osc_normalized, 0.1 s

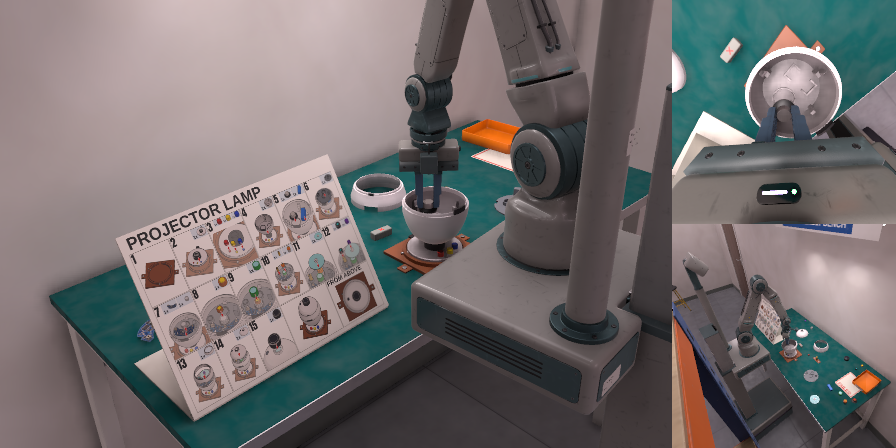R 369 -86 132, -1 0 -100, -77 -64 1, 20. Base. Camera -414 937 790, 63 -61 -48, -72 -69 -5

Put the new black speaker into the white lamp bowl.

[0.000, -0.001, -0.043, 0.000, 0.000, 0.000, 1.00, 0.000, 0.000, 0.000]
